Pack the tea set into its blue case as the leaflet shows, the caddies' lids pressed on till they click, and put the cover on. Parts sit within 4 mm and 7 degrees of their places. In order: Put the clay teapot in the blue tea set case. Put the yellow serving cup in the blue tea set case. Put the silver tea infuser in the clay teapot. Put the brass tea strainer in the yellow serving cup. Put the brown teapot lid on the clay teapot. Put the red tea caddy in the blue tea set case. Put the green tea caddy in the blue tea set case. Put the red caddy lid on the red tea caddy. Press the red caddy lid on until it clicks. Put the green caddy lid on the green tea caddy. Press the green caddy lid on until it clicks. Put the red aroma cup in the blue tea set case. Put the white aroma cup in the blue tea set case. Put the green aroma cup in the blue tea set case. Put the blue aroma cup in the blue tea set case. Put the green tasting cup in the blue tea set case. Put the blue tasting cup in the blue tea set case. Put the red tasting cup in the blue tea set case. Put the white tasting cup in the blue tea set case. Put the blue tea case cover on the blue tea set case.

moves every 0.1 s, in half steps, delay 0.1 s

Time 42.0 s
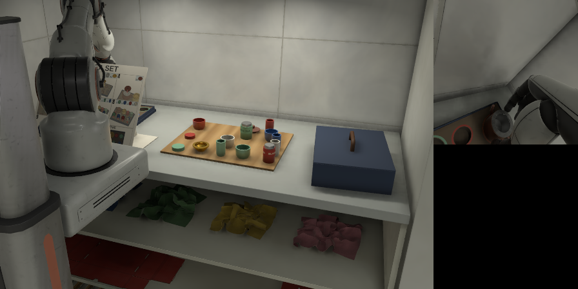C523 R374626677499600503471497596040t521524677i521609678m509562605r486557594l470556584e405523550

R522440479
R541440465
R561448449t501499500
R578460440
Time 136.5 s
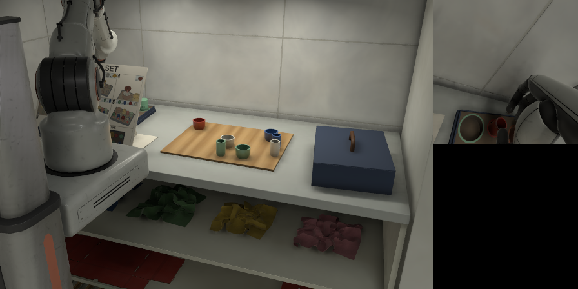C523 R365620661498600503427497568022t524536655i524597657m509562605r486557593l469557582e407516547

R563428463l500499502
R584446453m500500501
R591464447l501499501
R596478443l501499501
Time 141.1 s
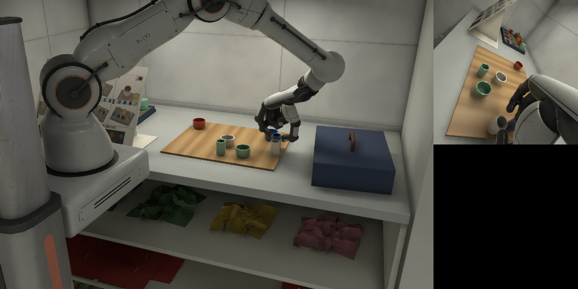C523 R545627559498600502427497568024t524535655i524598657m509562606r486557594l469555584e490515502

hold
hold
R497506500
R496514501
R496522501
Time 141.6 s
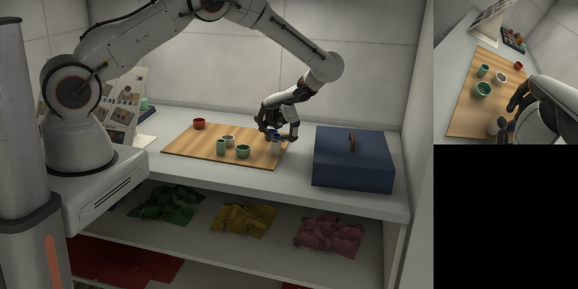C523 R544628560498600502427497568024t524535655i524598657m509562606r486557594l469555584e490516502

R497522500t500503500i500497500
R499518498t500506500i500495500
R499514498i500495500
Ri501495500
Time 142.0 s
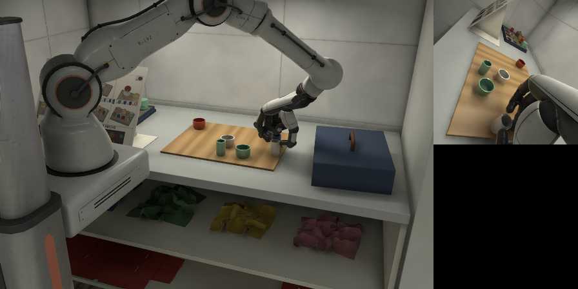C523 R544633560498600502427497568018t524539655i524594657m509562606r486557594l469555584e491518503

Ri500495500
Rt500501500i500495500
Rt500498500i500499500
Rt500501499i500498498m500500498r500500498l501500499
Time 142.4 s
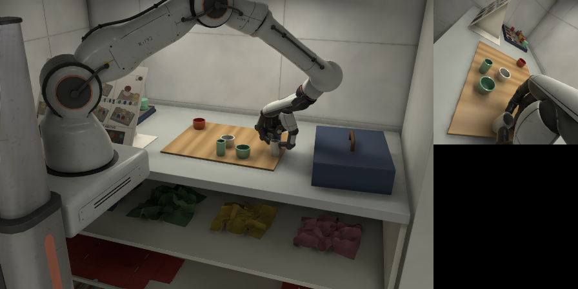C523 R544634560498600502427497568014t524540655i524590657m509562606r486557594l469555584e492518503

Rt501502498i501497498m500499495r500500496l501501496
R497496500t501505499i501496499r500500496
R497482500m500500495r500500496l501501496
R494464500i500496499m500500495r500500496l501501497
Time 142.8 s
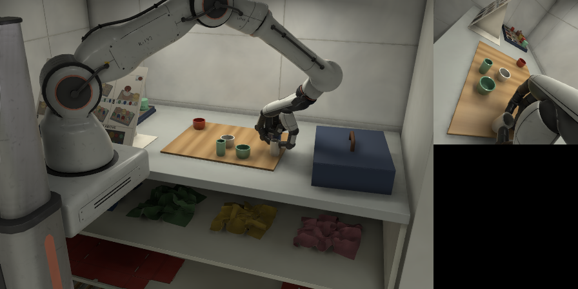C523 R544633560498600502427497568013t525541654i525589657m509561600r486557589l470557580e491518503

R487444503t500504499r500501496l500501497
R475434511m500500496r500501496l500501497
R454432526m500500496r500501496l500501497
R433438538
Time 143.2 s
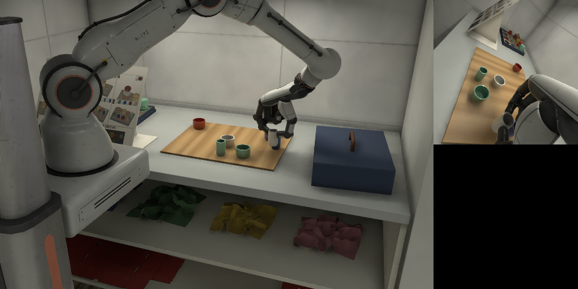C523 R539620563498600503427497568013t525541655i525589657m509562594r486558584l469558576e485508502

R419448547m500501497r500501497l500500498
R413460549
R409470550m500502499r499502499
R408476552
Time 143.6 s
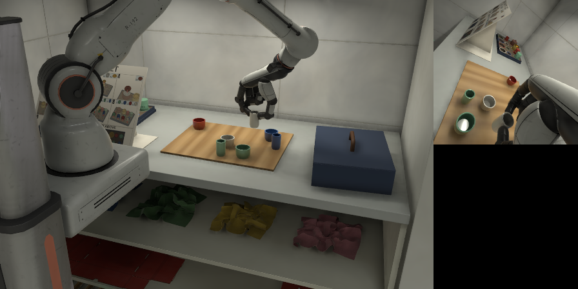C523 R523611572499600502427498568013t525541655i525589657m509563591r486559582l469558574e473497505

R408482552
R408486552
R406488553
R406490553
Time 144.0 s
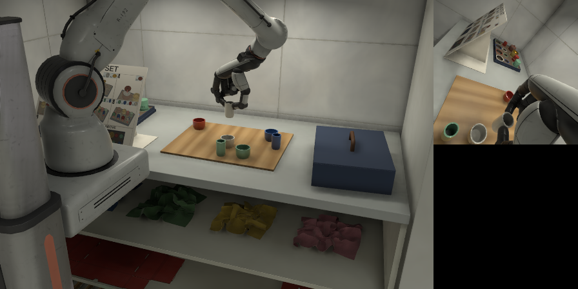C523 R503608584499600501427498568014t525541655i525589657m509564591r485560582l469558574e462490508

R406492553
R406494556
R406496556
R408498552
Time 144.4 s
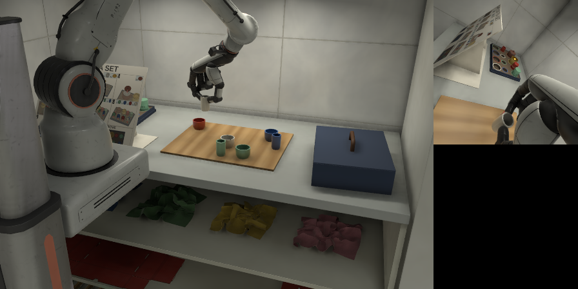C523 R482607596499600501427498568014t525541655i525589657m509564591r485560582l469558574e453487511

R408496552
R408496552
R407498554
R409498553
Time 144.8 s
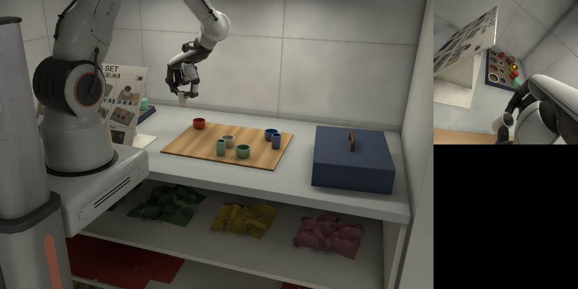C523 R460607610499600501427499568014t525541655i525589657m509564591r485560582l469558574e445486515

R409498553
R406496553503500503500
R409498553
R409498553
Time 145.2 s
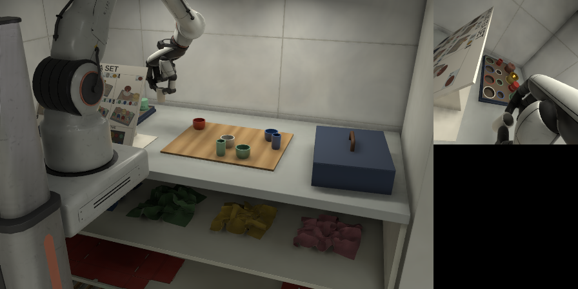C523 R439607622498600500427498568014t525541655i525589657m509564591r485560582l469558574e438488521

R409498553
R407500554
R407502554
R410506552
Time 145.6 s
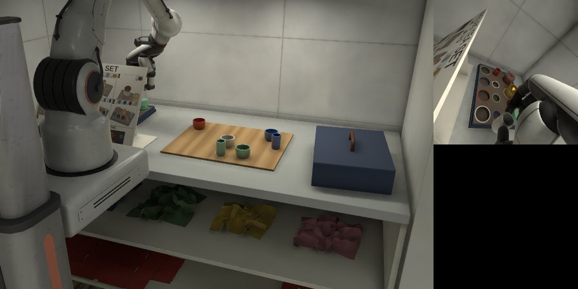C523 R422608632498600500427499568014t525541655i525589657m509564591r485560582l469558574e431491527

R409508553
R410512555
R410518555
R415524551
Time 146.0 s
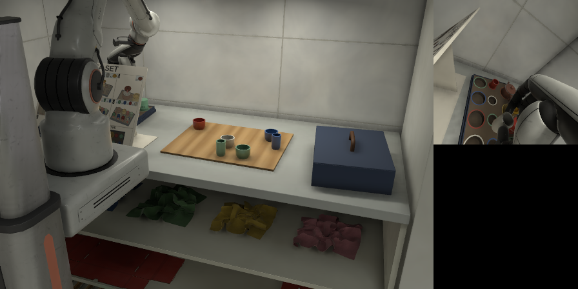C523 R399611646498600500427499568014t525541655i525589657m509564591r485560582l469558574e423498536

R418536548
R425546545
R445552534
R464554522
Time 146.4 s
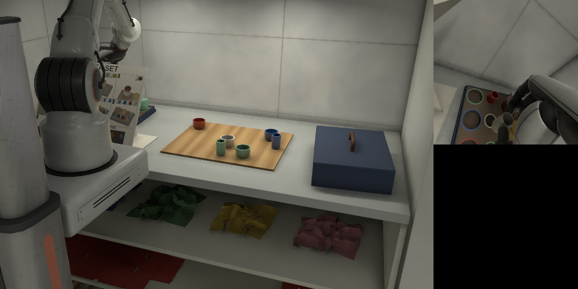C523 R383621655499600500427499568014t525541655i525589657m509564591r485560582l469558574e416509544

R483546511
R495532504
R503514500
hold
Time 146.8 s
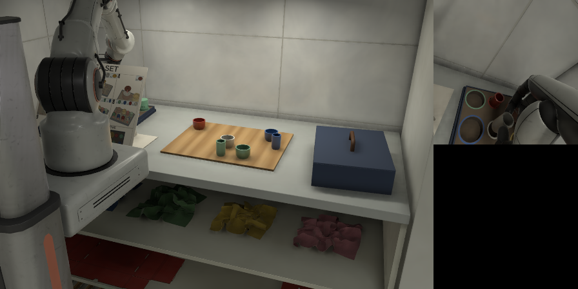C523 R380628657498600501427498568014t525541655i525589657m509564591r485560582l469558574e414514547

hold
hold
hold
R500498497
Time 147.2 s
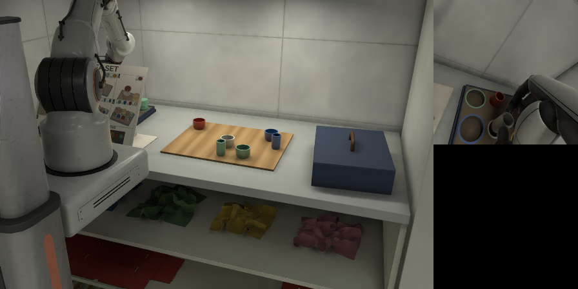C523 R380629657498600502427497568014t525541655i525589657m509564591r485560582l469558574e415514547

R502498496
hold
R503498497
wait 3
R502500499
R502504499
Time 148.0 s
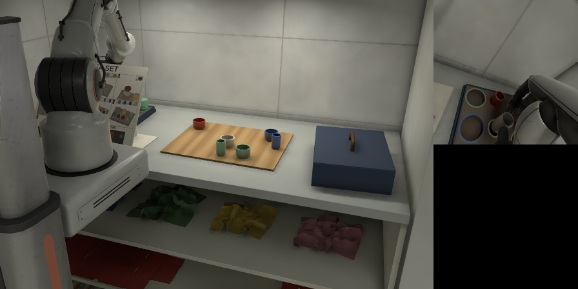C523 R381629657498600502427497568014t525541655i525589657m509564591r485560582l469558574e415514547

R503506500
R503508500
R502508499
R500510497
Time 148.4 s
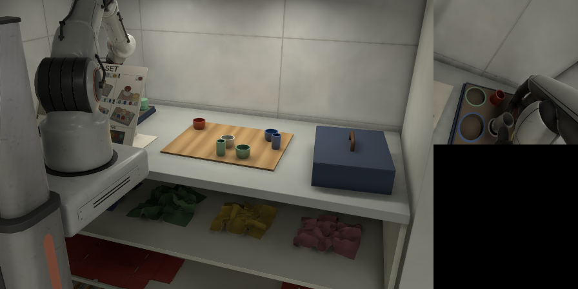C523 R381631658498600501427498568014t525541655i525589657m509564591r485560582l469558574e415516548

R500508497
R500508497
R500508497
R502508499t499502499i500497499
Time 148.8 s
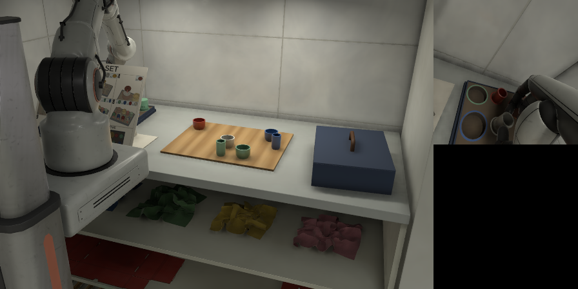C523 R381634657498600502427498568014t525541655i525589657m509564591r485560582l469558574e415517549

R502506499t500501500i500499500
R503504497t500499500i500501500
R502502496t500498500i500502500
Rt500498500i500502500
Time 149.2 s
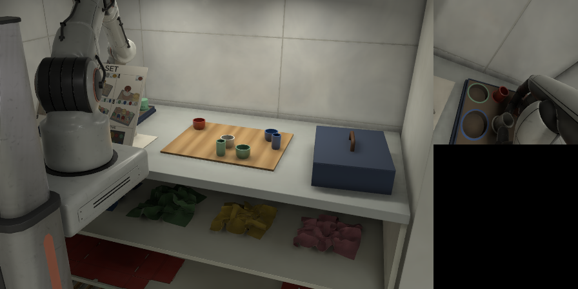C523 R381635658498600502427497568015t524540655i525590657m509564591r485560582l469558574e415518549

R500500497t500497500i500503500
Rt500497500i499505500m500499505r500499503l500499502
Rt499498500m500499508r500500505
Rm500499510r500500506l501498507
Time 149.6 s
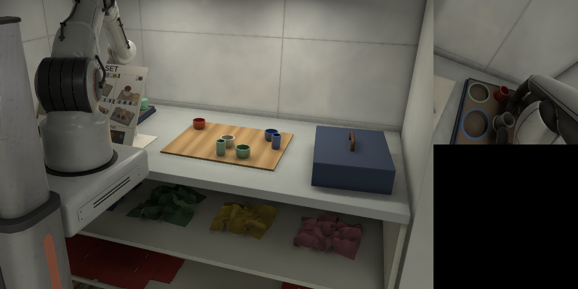C523 R381635657498600502427497568020t524537655i524595657m509563595r485559583l469557575e415518549

Ri500501499m499499508r500501505l501500505
R502494499t500501500r500500503l501500505
R502480499m500500503r500500503
R500462497r500499502l500500502
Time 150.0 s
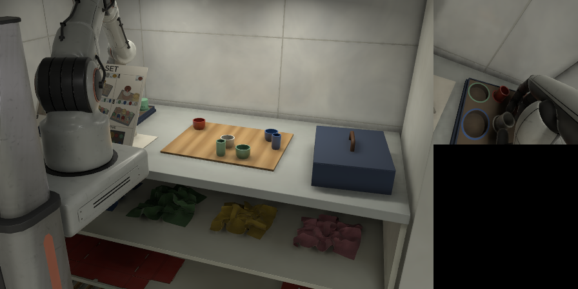C523 R381634658498600502427497568021t524537655i524596656m509562604r485560590l469556582e415517549

R502440496r500499502l500500502
R506424492t500498500i500502500
R528420477r500499501l501499501
R551426458i500501500r500499501l501499501
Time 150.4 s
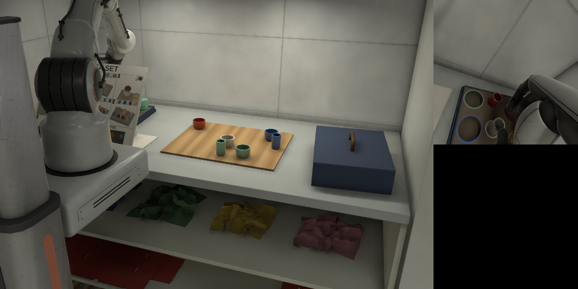C523 R382622657498600502427497568022t524537655i524597656m509562605r486559592l469556584e416508543

R569442442r500499501
R578460434r500499501
R583476430497502500500
R584482429
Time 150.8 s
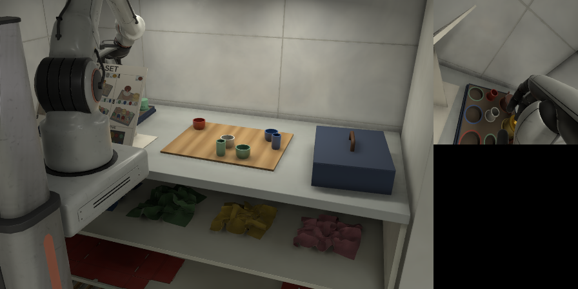C523 R397611645498600503427496569024t524535655i524598656m509562605r486558593l470555584e423495532

R586490428
R586492428497500500500
R586496428497502500500
R584498429
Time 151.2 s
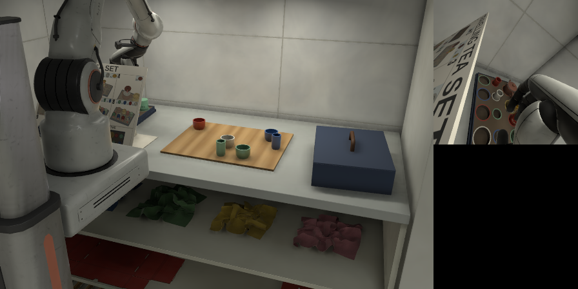C523 R417608628497600504429496570024t524535655i524598656m509562605r486557593l470555584e429487522

R586500428496502498500
R589502428
R586502428
R586500428497502500500
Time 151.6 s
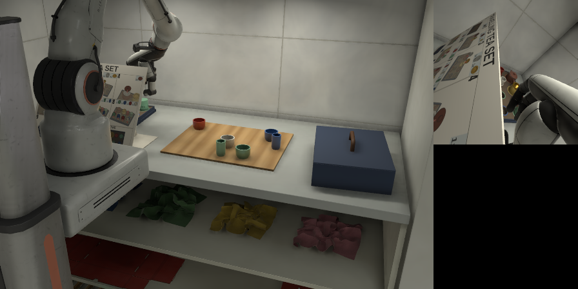C523 R434608614498600503429496571024t524535655i524598656m509562605r486557593l470555584e436482514

R584500429
R585500431496502498500
R589502428
R586502428
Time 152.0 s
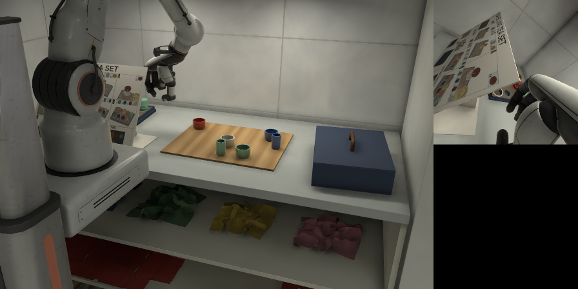C523 R452608600498600503431496572024t524535655i524598656m509562605r486557593l470555584e441480506

R586504428497502500500
R586506428
R586508428
R586510428496502498500
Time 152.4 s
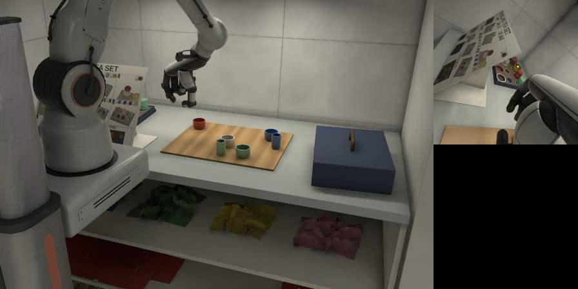C523 R473609583497600504431496573024t524535655i524598656m509562605r486557593l470555584e447480501

R584516429
R583522430
R581532435
R576540438497502500500
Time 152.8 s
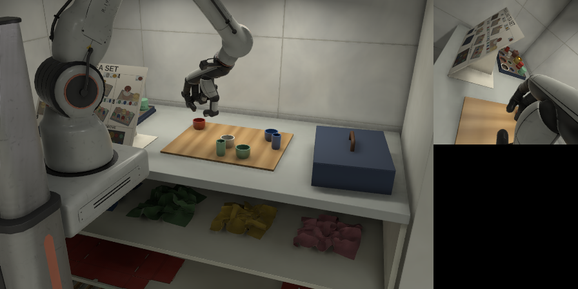C523 R488613570498600503432496573024t524535655i524598656m509562605r486557593l470555584e456482498

R560550450
R542554462
R522548479497500497500
R506534492
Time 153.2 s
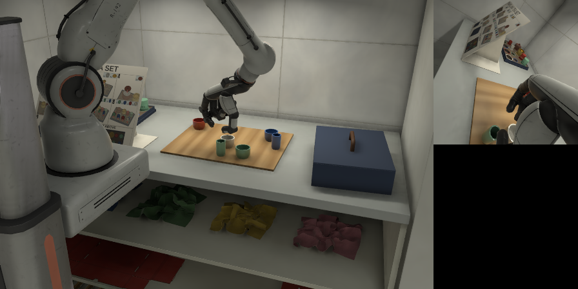C523 R500623560497600503433496574024t524535655i524598656m509562605r486557593l470555584e466488499

R500518497
hold
hold
hold
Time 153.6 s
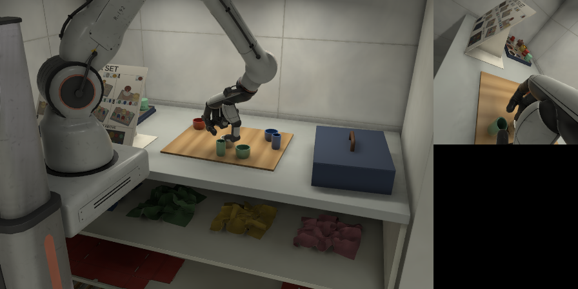C523 R500627560498600502433497574023t524535655i524598656m509562605r486557593l470555584e467489500

hold
hold
R497500500
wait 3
R500506500
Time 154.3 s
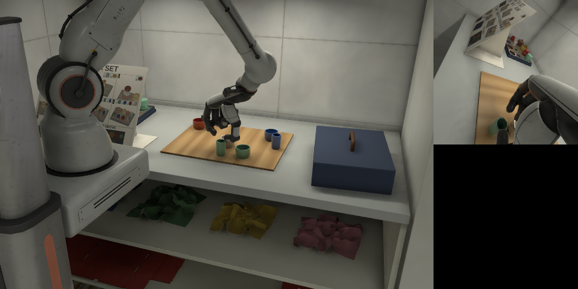C523 R500627560498600502433497574023t524535655i524598656m509562605r486557593l470555584e467489500

R500514500
R500522500
R502524499t500503500i500497500
R500520497t500506500i500495500
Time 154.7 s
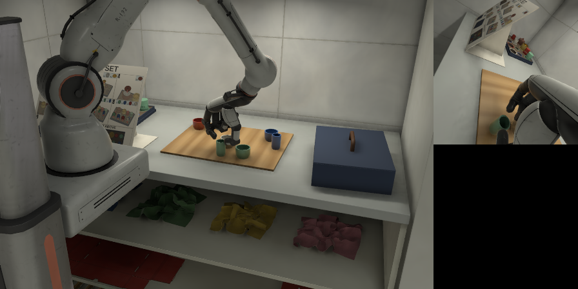C523 R501632560498600502433497574021t524537655i524596656m509562605r486557593l470555584e469492501

R499514498t501505500
Ri501495500
Ri500495500
Rt500501500i501495500
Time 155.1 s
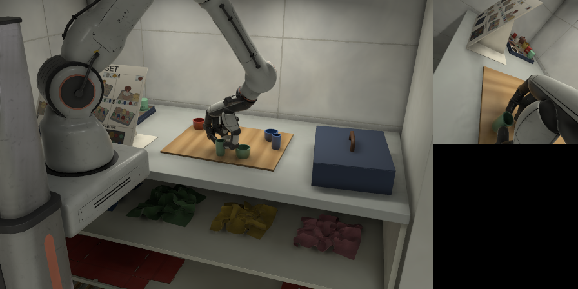C523 R501634560498600502433497574015t525541655i524591657m509562605r486557593l470555584e470493502

Rt500498500i500499500
Rt500501499i500499499m500500498r500500498l501500498
Ri500499499m500499495r500500496l501501496
R499496498t500505499i500496499r500500496
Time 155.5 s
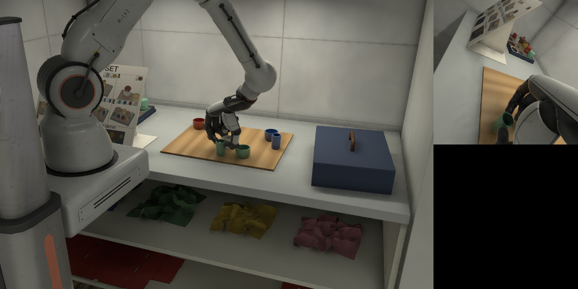C523 R501634560498600502433497574014t524540654i525590656m509561602r486557590l470556581e470493502

R499482498t500504499m500500495r500500496l501501496
R497466500m500500495r500500496l500501497
R491446505i501496499r500501496l500501497
R480436514t501504499m500500496r500501496l500501497
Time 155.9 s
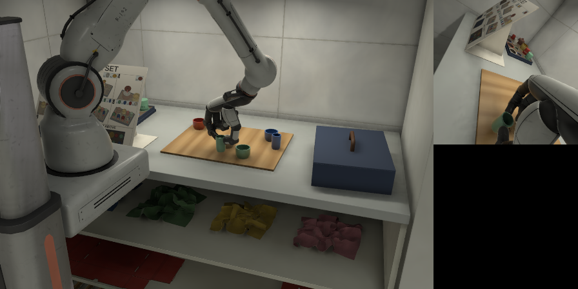C523 R500627561498600502433497574013t524541655i525589657m509561596r486558586l470557578e467489500

R462430532m500501497r500501497l500501497
R445436546m500501497r500501497l500501497
R431446558
R425462563m500501498r500502498
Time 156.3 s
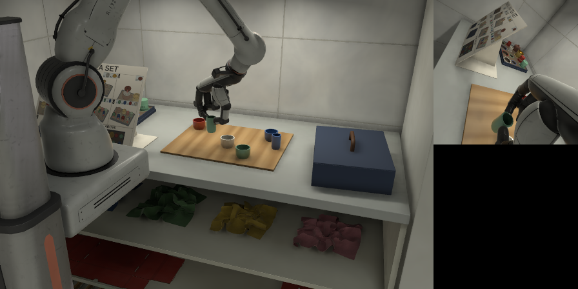C523 R487613572499600501433498574013t525541655i525589657m509562593r486559582l469558574e455482499

R422470568
R422476568
R420482567
R420486567
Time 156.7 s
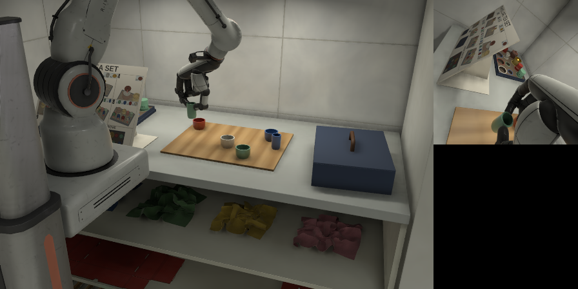C523 R473609585499600501433499574014t525541655i525589657m509563592r486560581l469558574e447480502

R420488570
R419490571504500502500
R420494570
R423496567
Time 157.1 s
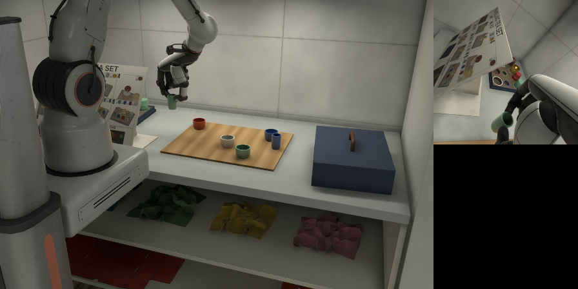C523 R455607601498600501433499574014t525541655i525589657m509563592r486560581l469558574e441481508

R422496568
R420498570
R422500568
R422498568
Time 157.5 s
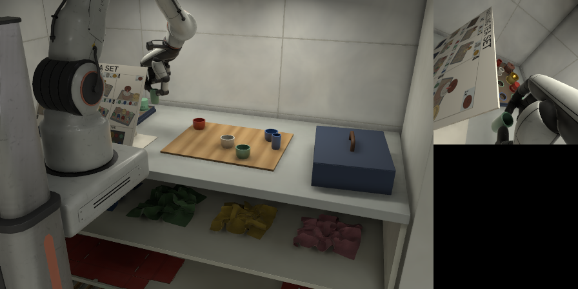C523 R438607616499600501433499574014t525541655i525589657m509563592r486560581l469558574e436484515

R422500568
R420502570
R420508570
R422510568
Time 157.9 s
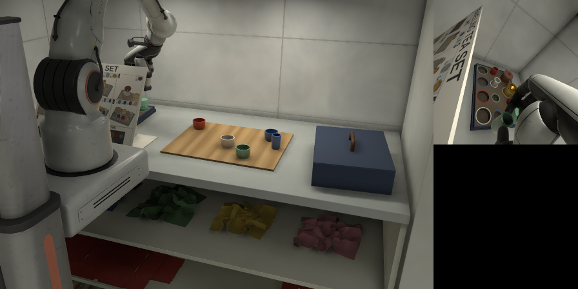C523 R421608632499600500433499574014t525541655i525589657m509563592r486560581l469558574e430489524

R423516567
R426524567
R431536564
R440548556
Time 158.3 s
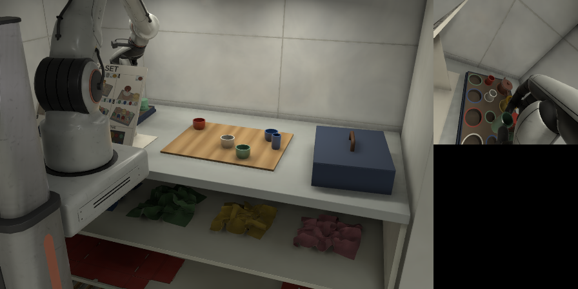C523 R402615648499600500433499574014t525541655i525589657m509563592r486560581l469558574e424498535

R460558536
R481562518
R495550507
R501534502
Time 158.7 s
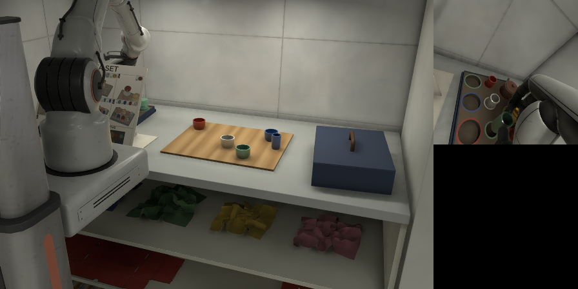C523 R398626652499600501433499574014t525541655i525589657m509563592r486560581l469558574e422507543

R504516499
hold
hold
hold
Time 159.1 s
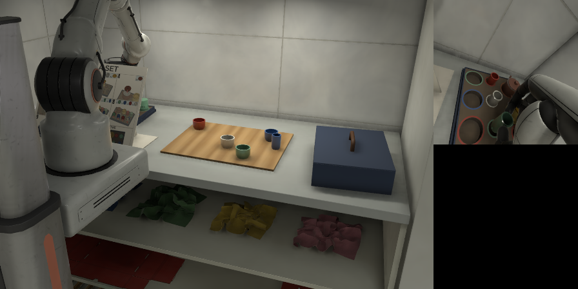C523 R398628652498600502433498574014t525541655i525589657m509563592r486560581l469558574e422508543

hold
hold
R503498497
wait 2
R502496496
hold
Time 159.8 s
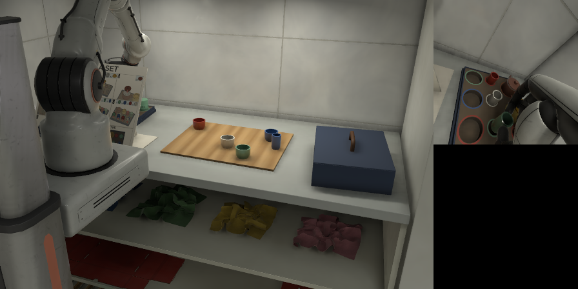C523 R398628652498600502433497574014t525541655i525589657m509563592r486560581l469558574e422508543

R502498499
R502504499
R502508499
R502508499
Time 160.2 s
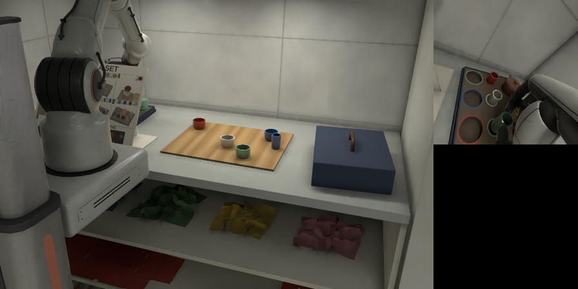C523 R399630652499600502433498574014t525541655i525589657m509563592r486560581l469558574e422508544

R502506499
R500506497
R500508497
R500510497
